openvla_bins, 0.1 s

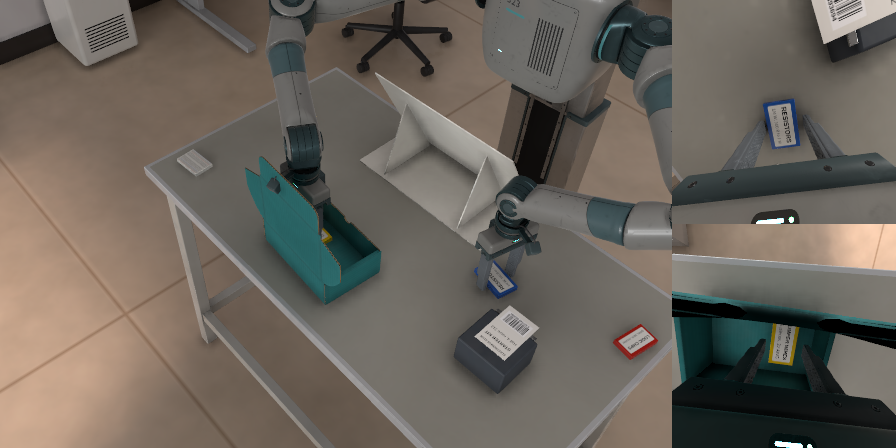R -68 7 1634, -1 67 74, -60 -60 53, 67. L 364 120 1595, 0 67 75, -88 35 -32, 70. Base. Camera 1285, 1 -67 -75

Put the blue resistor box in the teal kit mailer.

122 116 130 128 135 136 134 128 128 128 128 128 128 125 128 128 128
